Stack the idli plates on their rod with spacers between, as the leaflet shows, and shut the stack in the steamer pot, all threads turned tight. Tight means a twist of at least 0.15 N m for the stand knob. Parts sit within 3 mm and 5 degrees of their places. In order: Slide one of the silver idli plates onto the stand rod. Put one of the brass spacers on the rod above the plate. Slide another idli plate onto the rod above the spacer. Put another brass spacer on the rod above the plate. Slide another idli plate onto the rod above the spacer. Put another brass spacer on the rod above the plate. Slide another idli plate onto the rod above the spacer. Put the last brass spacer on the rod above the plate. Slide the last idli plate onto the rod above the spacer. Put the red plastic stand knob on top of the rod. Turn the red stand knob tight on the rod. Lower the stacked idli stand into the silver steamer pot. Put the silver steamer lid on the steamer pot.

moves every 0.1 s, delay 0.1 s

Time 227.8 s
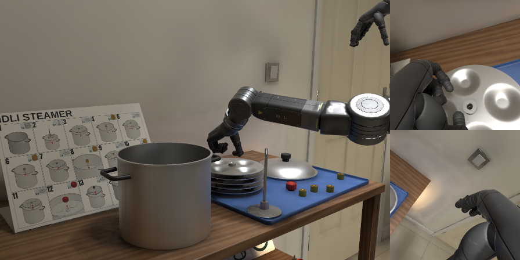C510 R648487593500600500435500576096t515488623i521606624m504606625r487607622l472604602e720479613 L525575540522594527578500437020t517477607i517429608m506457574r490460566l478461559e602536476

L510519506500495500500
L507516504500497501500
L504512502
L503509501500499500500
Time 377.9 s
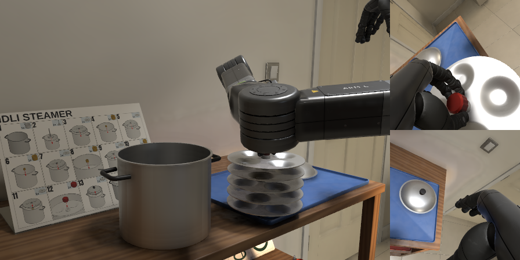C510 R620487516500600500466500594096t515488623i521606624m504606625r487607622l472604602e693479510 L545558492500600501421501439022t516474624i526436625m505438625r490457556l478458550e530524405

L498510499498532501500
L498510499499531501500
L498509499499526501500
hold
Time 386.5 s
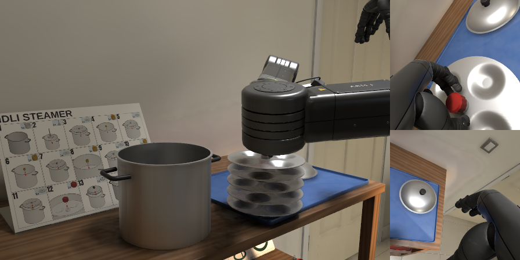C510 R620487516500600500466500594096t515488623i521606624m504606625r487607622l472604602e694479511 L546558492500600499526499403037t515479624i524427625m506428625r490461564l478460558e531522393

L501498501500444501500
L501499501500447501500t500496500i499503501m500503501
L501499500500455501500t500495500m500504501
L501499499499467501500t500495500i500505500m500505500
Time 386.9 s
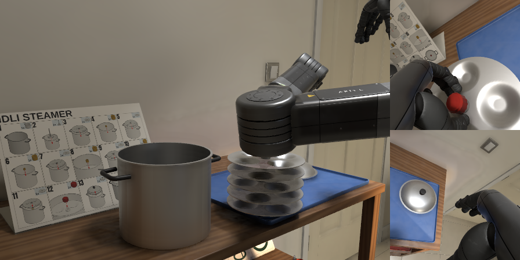C510 R619487517500600500466500594096t515488623i521606624m504606625r487607622l472604602e694479510 L546558492500600501583500445034t515477624i524429626m506429625r490460566l479461559e531526407

L502499499499482501500t500495500i500506500m500506500
L502499499499493500500t500501500i500506500m500501500
Lt500499500i500501500m500502500
Lt501492498i499503499m500505498r500500499l500500499
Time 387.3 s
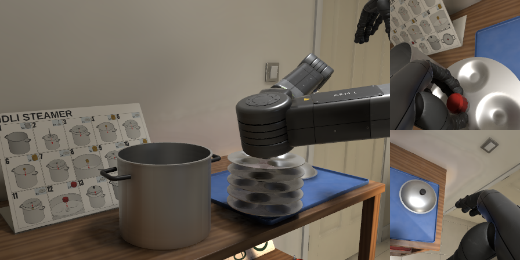C510 R619487517500600500466500594096t515488623i521606624m504606625r487607622l472604602e694479510 L546557492500600501594500465028t515475625i524433626m506432626r490460566l479461559e532529416

L502499499t502484496i499506498m500508497r500500497l500500497
L502501499500502500500t503476492i498512496m499512495
L502503499500505500500t503475492i498513496m499513495r500500497l501500497
L501506499500512500500t503474491i498514496m500514495r500500497l501499498
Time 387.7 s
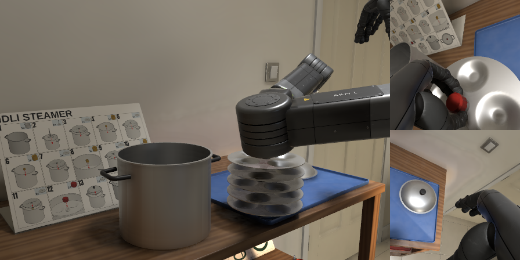C510 R619487517500600500466500594096t515488623i521606624m504606625r487607622l472604602e694479510 L546558492500600500593500464024t515472624i524434625m506433625r491460563l479461557e532529416

L501507499499519500500t503471489i498515495m500515494l501499498
L501508499499528500500t503467487i498517494m500517493r500500497l500500498
L502508500499534500500t502465486i498518494m500517493l500500498
L502508500499538499500t501466486r499499497l500500498
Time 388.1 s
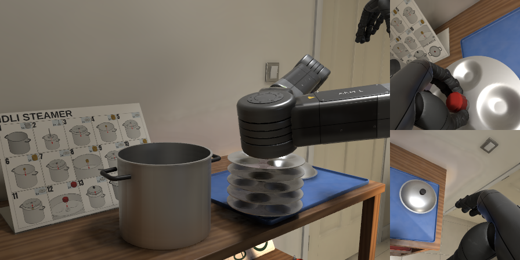C510 R620487516500600500466500594096t515488623i521606624m504606625r487607622l472604602e694479510 L545558492499600500579501439023t518472624i524434625m505434625r491460559l479460554e531527409

L502508500499540499500l500499498
L502508500499540499500t500466485
L503508500500539500500
L503508500500532500500t498466486r500499499l500499499
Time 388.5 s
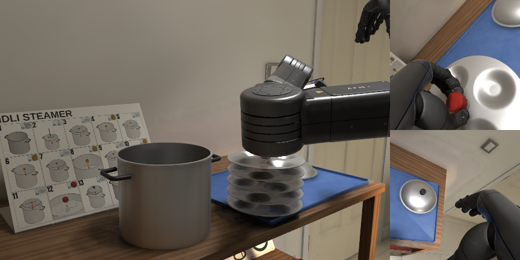C510 R620487516500600500466500594096t515488623i521606624m504606625r487607622l472604602e694479510 L545558492500600500539500408023t518472624i524434625m506434625r490459557l479459552e531523397

L503508501500522500500
L503509501499515499500
L503509501499512499500r500498499
L503509500499511499500t501466485
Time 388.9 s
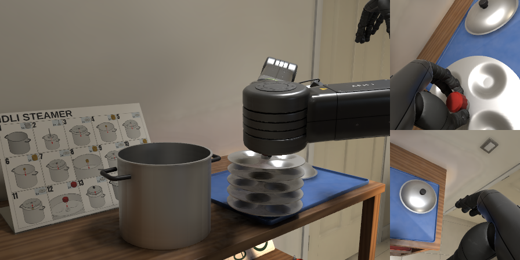C510 R620487516500600500466500594096t515488623i521606624m504606625r487607622l472604602e694479511 L545558492500600501512501401023t518472624i524434625m506434625r490458556l478458551e531522392

L503508500499512500500
L501500502500499500500
hold
hold
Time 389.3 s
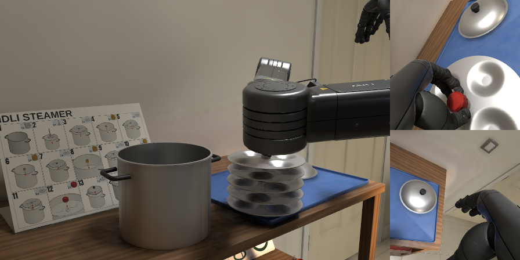C510 R619487516500600500466500594096t515488623i521606624m504606625r487607622l472604602e694479511 L545558492500600501508501400022t520472624i525434625m506435625r490457556l478458551e531521392

L502501501
hold
Lt499472490i497514496m500513495
L502500501t499489497i499505498m500505498
Lt500501500i500499500m500499500
L502499500t500501500m500499500
L502498500t500501500i500498500m500498500
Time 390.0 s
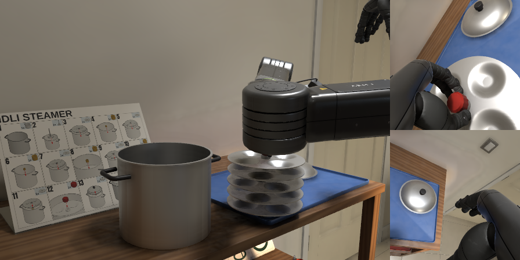C510 R619487516500600500466500594096t515488623i521606624m504606625r487607622l472604602e694479511 L545558492500600501509501400026t520474624i525433625m506434625r490457556l478458551e531521392

L502498500500497500500t500501500i500498500m500498500
L502498500499494500500t499505500i500495500m500495500r500501501l500500501
L502498500499492500500t497507500i500494500m500493500r500502504l500502504
L501498500500492500500t496505500l500501503
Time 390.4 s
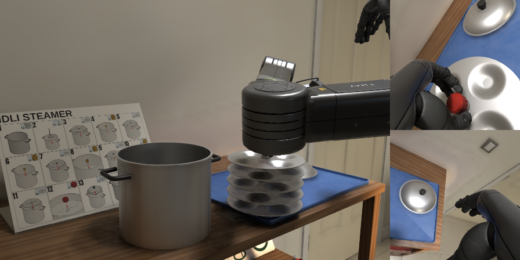C510 R620487517500600500466500594096t515488623i521606624m504606625r487607622l472604602e694479511 L545558492500600500514500401034t520478624i525429625m506430625r490458556l478458551e531522392

Li499498500m501498500r500501506l501502505
Lt498500500r500501505l500500503
Lr500501504l500500503
Lr500500502l500500502
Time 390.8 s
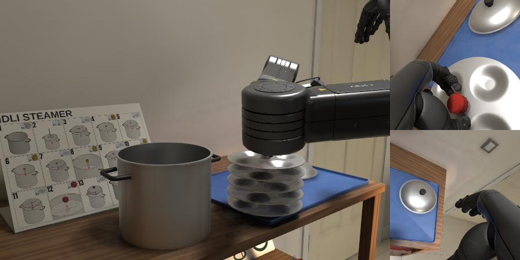C510 R619487517500600500466500594096t515488623i521606624m504606625r487607622l472604602e694479510 L545558492500600500519500402041t516481624i524426625m507426625r490460563l478460557e531522393

Lr500500502
hold
L501499500l501500501
Lt499495500i500505500m500504500
hold
Li500505500m500504500
Lt500496500i500505500m500504500
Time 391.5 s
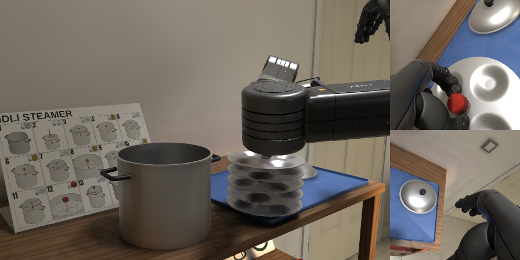C510 R619487517500600500466500594096t515488623i521606624m504606625r487607622l472604602e694479510 L545558492500600500519500402033t515478624i524430625m507429625r490460566l479460559e531522393

Li500505500m500504500
Lt500501500i500505500m500504500
Li500499500m500502500
Lt501488497i499506498m499504498r500500499
Lt502474493i498512496m499510496r500500497l500500498
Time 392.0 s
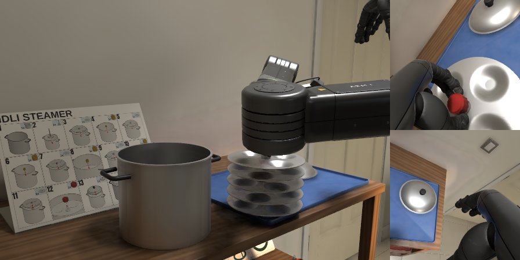C510 R619487517500600500466500594096t515488623i521606624m504606625r487607622l472604602e694479511 L545558492500600500519500402029t515477624i524433626m507433625r490460566l479460559e531522393

Lt503472491i498514496m499512495
L501497499t502476493i498512496m500510496r500500497l501500497
L501495500i498513496m500511496r500500497
L501490500r500500497l501500498
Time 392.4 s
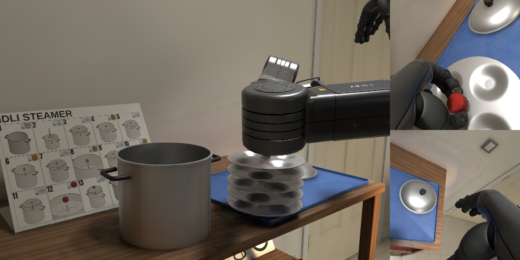C510 R619487517500600500466500594096t515488623i521606624m504606625r487607622l472604602e694479511 L545558492500600500519500402024t515474624i524434625m506434624r490460562l479460556e531522393

L501484500t503473491i498515495m500512495r500500497l500500498
L501477500500499501500t503470489i498516495m500514494r500500497l500500498
L502470499t503467487i498518494m499516493l500500498
L503462499r500499498l500499498
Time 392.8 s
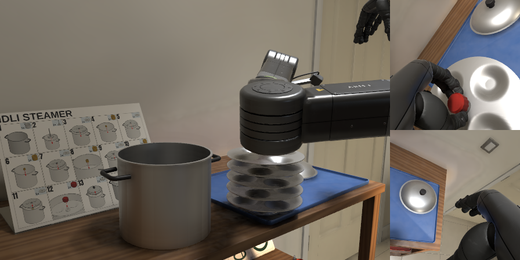C510 R619487517501600500466500594096t515488623i521606624m504606625r487607622l472604602e694479511 L545554492500600499520499402024t515473624i524435625m507434625r491460559l479460554e531522394

L502457499501498500500
L501453500l500499499
L501449500500497500500r499499499l500499499
L501444499
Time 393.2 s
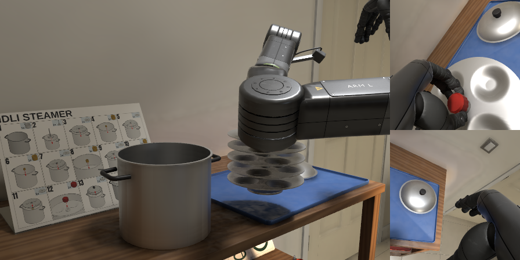C510 R619487517500600500466500594096t515488623i521606624m504606625r487607622l472604602e694479511 L545539492500600500522500402023t514473624i525435625m505435625r491459557l479459552e530521398

L501439498500497500500
L499439494500497500500r500498499e501483525
L495442489500496500500
L488450481500497501500
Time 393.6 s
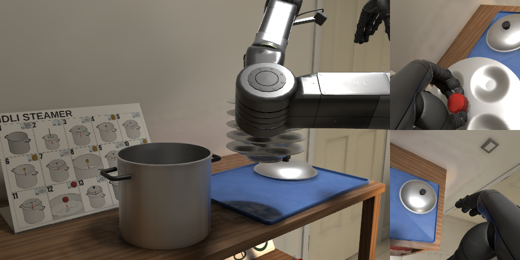C510 R619487517501600500466500594096t515488623i521606624m504606625r487607622l472604602e694479511 L544518491501600500526500403023t514473624i525435625m505435625r490458556l478458551e530517407

L482460474500497501500
L476470466500496500500
L470479460500496500500
L467486455500497500500
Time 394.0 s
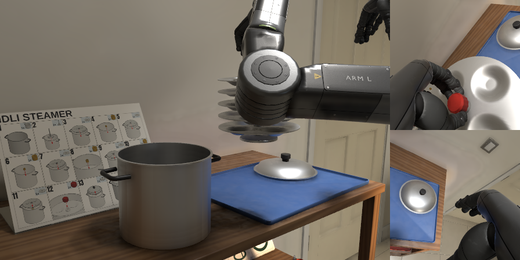C510 R619487517500600500466500594096t515488623i521606624m504606625r487607622l472604602e694479511 L536505480500600500531500405023t514473624i525435625m505435625r490457556l478458551e530512406

L466492454500497501500
L467494454500497501500
L467495455500497500500
L468494455500497500500
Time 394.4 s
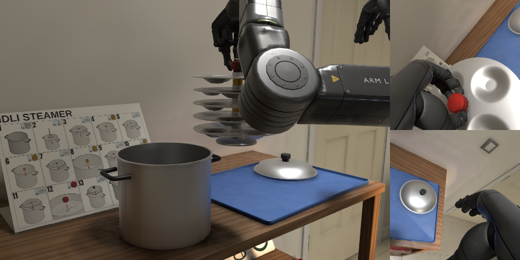C510 R619487516501600500466500594096t515488623i521606624m504606625r487607622l472604602e694479511 L522504462500600500535500406023t514473624i525435625m505435625r490457556l478458551e531512389

L467494455500497500500e510500464
L468494456499497500500t505467486i496518493e511500470
L470494459499497500500e509501475
L474494463e508501481
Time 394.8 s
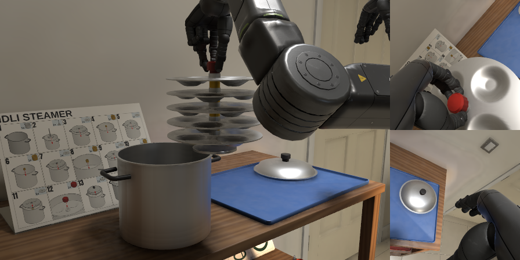C510 R619487517500600500466500594096t515488623i521606624m504606625r487607622l472604602e694479511 L508504445501600500538500408023t514473624i524435625m505435625r490457556l478458551e535511374

L478494468500498501500e506503486
L482495474500498501500e504503491
L486494480e503502495
L490494485e502501497
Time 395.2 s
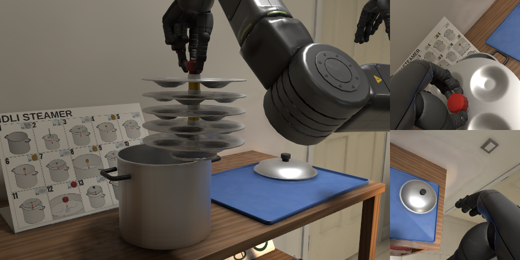C510 R619487516501600500466500594096t515488623i521606624m504606625r487607622l472604602e694479511 L499504432500600500541500409023t515473624i524435625m505435625r490457556l478458551e538511367

L494494490499499500500e501502499
L497494494e501502500
Le500502501
L502495499e499503503
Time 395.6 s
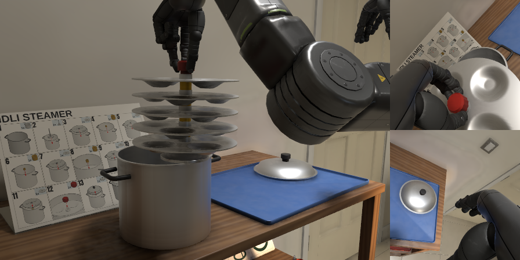C510 R619487516500600500466500594096t515488623i521606624m504606625r487607622l472604602e694479511 L496504429500600500542500409023t515473624i524435625m505435625r490457556l478458551e539510366

Le499503502
hold
hold
hold
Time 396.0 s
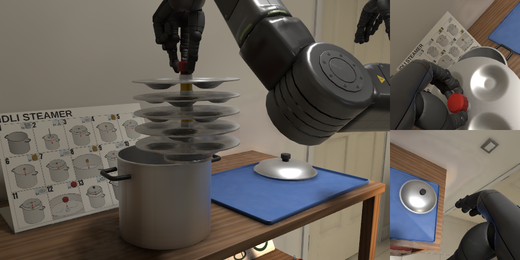C510 R619487517500600500466500594096t515488623i521606624m504606625r487607622l472604602e694479511 L496504429500600500542500409023t515473624i524435625m505435625r490457556l478458551e539511366

hold
L503494501t503468487i497519493m501515493
L503493501
hold
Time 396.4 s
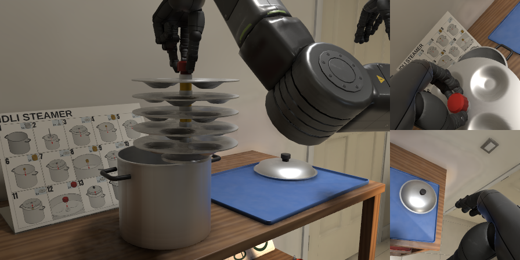C510 R619487516501600500466500594096t515488623i521606624m504606625r487607622l472604602e694479511 L496504429500600500542499409023t515473624i524435625m506435625r490457556l478458551e539511366

hold
hold
L502495499
B502502500
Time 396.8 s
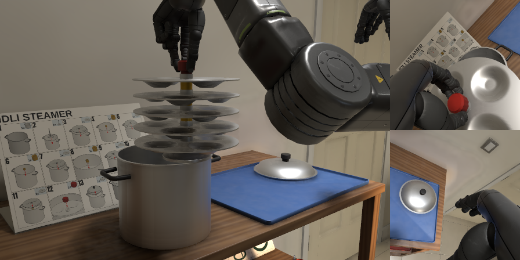C510 R619487517500600500466500594096t515488623i521606624m504606625r487607622l472604602e694479511 L496503429500600500542499409023t514473624i524435625m506435625r490457556l478458551e539511367

B511508501
B523517502
B531524503
B531524502
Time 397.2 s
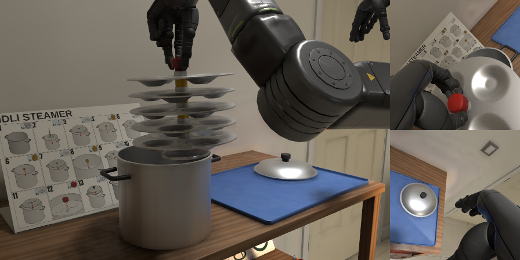C510 R614486519500600501466499594096t515488623i521606624m504606625r487607622l472604602e689479514 L491502431500600500542500409023t514473624i524435625m506435625r490457556l478458551e534511369

B523517501
hold
hold
hold
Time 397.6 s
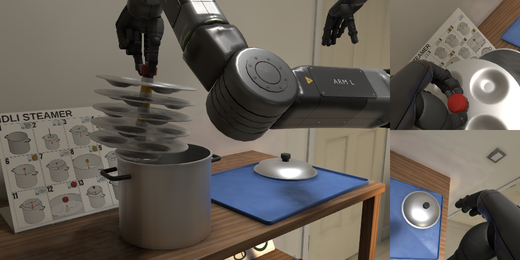C510 R601488528502600499466501594096t515488623i521606624m504606625r487607622l472604602e679479521 L478505439501600499542499409023t514473624i524435625m506435624r490457556l478458551e524511376

hold
hold
hold
hold
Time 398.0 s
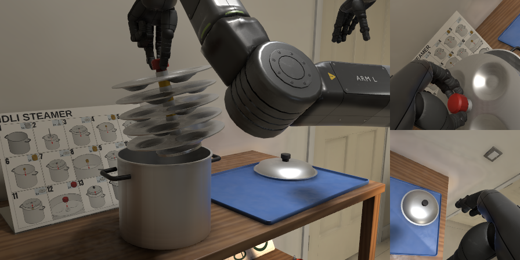C510 R605487525500600500465500594096t515488623i521606624m504606625r487607622l472604602e679479520 L483503436500600500542500409023t514473624i524435625m506434626r490457556l478458551e525511375

hold
L506492498
hold
hold
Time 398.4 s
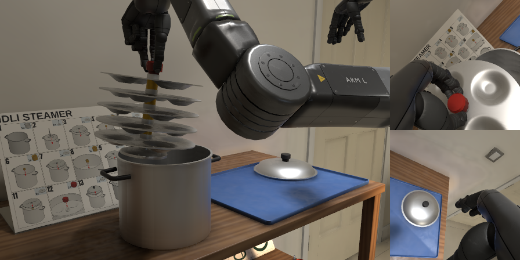C510 R604487526501600500465500594096t515488623i521606624m504606625r487607622l472604602e679479520 L481504437500600499542499409023t514473624i524435625m506435625r490457556l478458551e524511375

L501494500
hold
L499496500
hold
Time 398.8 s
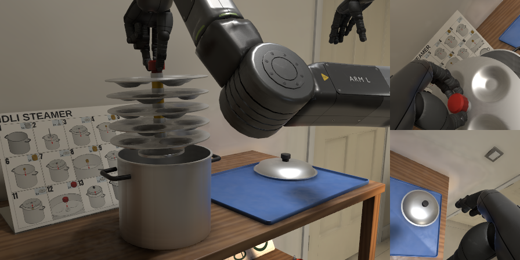C510 R604487526500600500466500594096t515488623i521606624m504606625r487607622l472604602e679479520 L482503437500600500542499409023t514473624i524435625m506434625r490457556l478458551e524511375

hold
hold
hold
hold
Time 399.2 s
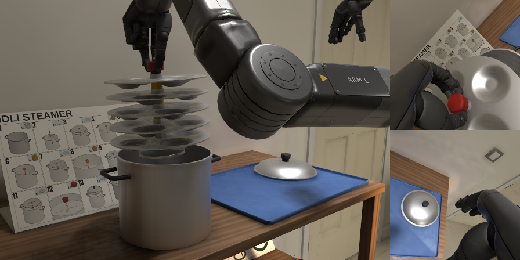C510 R604487526500600500465500594096t515488623i521606624m504606625r487607622l472604602e679479520 L482504437500600500542499409023t514473624i524435625m506434625r490457556l478458551e524511375

hold
hold
Lt505467486
hold
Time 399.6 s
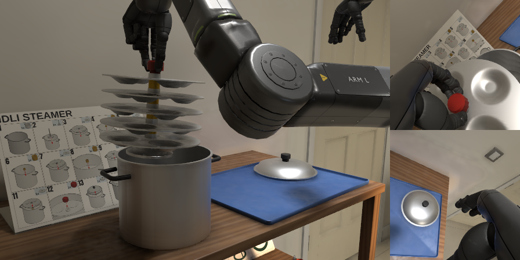C510 R604487526501600500466500594096t515488623i521606624m504606625r487607622l472604602e679479520 L481504437500600500542499409023t514473624i524435625m506435625r490457556l478458551e524511375

hold
hold
hold
hold
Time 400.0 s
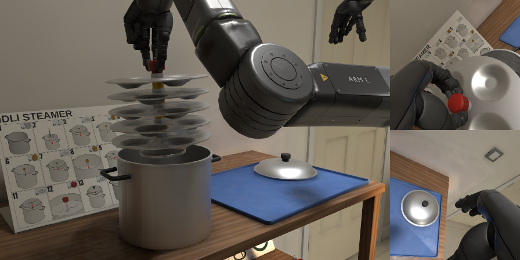C510 R604487526500600500466500594096t515488623i521606624m504606625r487607622l472604602e679479520 L482503437500600500542499409023t515473624i524435625m506435625r490457556l478458551e524511375

hold
hold
hold
hold
